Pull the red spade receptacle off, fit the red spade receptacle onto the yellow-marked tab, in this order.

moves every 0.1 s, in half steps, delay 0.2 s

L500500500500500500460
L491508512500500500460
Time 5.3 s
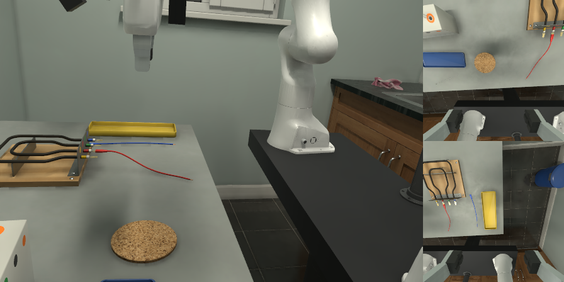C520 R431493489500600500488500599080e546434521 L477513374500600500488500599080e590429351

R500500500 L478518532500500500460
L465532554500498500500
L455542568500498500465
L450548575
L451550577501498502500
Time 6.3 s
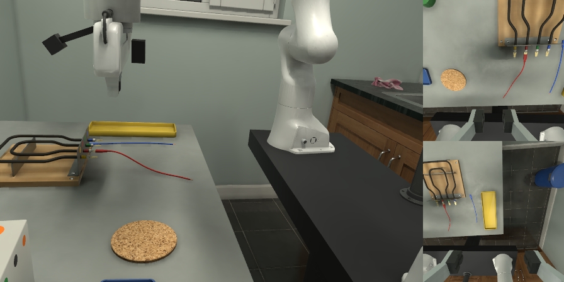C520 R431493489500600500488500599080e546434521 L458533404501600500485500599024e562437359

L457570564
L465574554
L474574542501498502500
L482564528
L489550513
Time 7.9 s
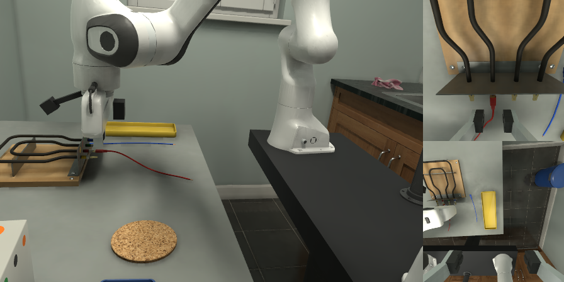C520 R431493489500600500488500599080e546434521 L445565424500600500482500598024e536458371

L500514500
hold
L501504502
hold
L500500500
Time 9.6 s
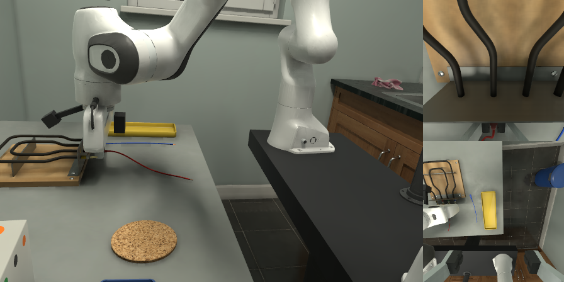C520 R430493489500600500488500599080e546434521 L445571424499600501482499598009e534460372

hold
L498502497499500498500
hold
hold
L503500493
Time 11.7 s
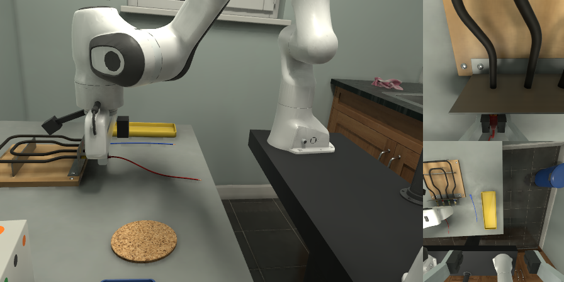C520 R431493489500600500488500599080e546434521 L449571416502600500482500598009e536457368

L486500497
L483500496
L481500495
L479500496
L479500496
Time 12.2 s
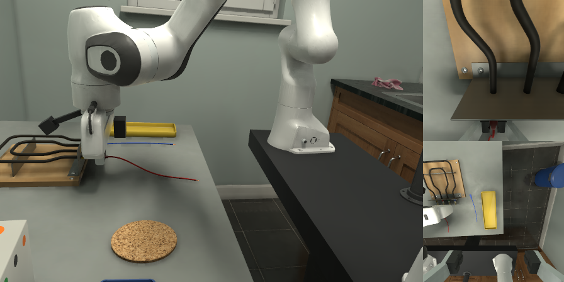C520 R431493489500600500488500599080e546434521 L448571416503600500482500598009e535458368

L476500496
hold
hold
hold
L490500499
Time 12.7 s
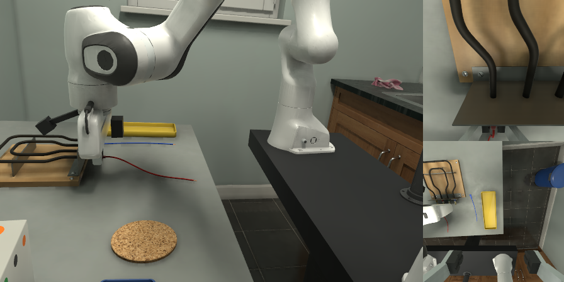C520 R431493489500600500488500599080e546434521 L446571416503600500482501598009e534458368

L496500500
L500500500
L504500502
L506500501
hold
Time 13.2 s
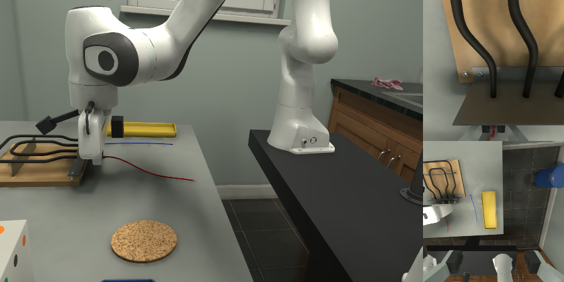C520 R431493489500600500488500599080e546434521 L446571416502600500482500598009e535458368

L506500501500500500500
hold
L506500501500500500515
hold
hold
hold
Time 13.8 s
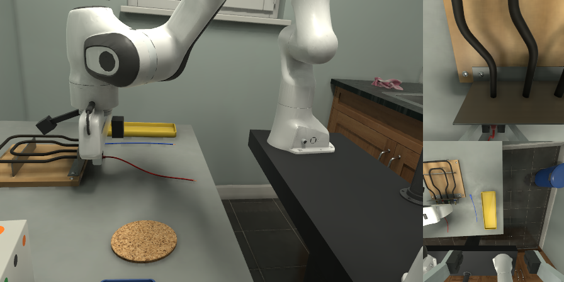C520 R431493489500600500488500599080e546434521 L446571416501600500482500598009e535458368

L501496502
L500480500
L500460500499500503500
L503434501
L508420502
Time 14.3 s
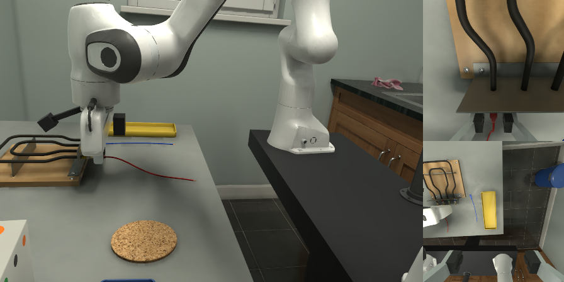C520 R431493489500600500488500599080e546434521 L447567416500600500482500598024e537455368

L508418502
L511428503
L510448501
L508468502
L506488501
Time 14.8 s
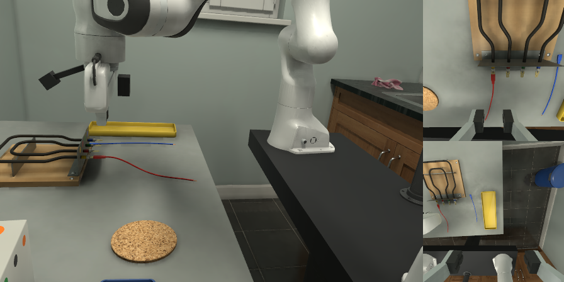C520 R431493489500600500488500599080e546434521 L450547417500600500482500598024e546447366

hold
L500500500
L500500500
hold
hold
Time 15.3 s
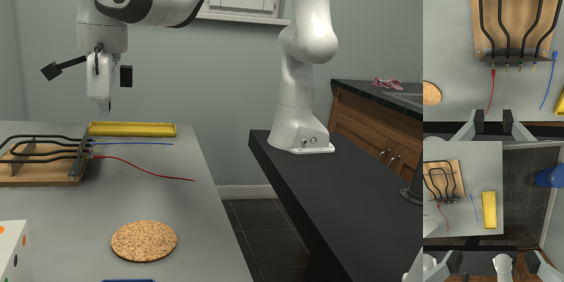C520 R431493489500600500488500599080e546434521 L450545417500600500482500598024e547446365

hold
hold
hold
hold
hold
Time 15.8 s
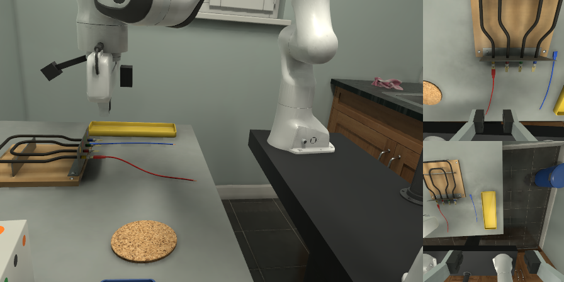C520 R431493489500600500488500599080e546434521 L450545417500600500482500598024e547446365

done
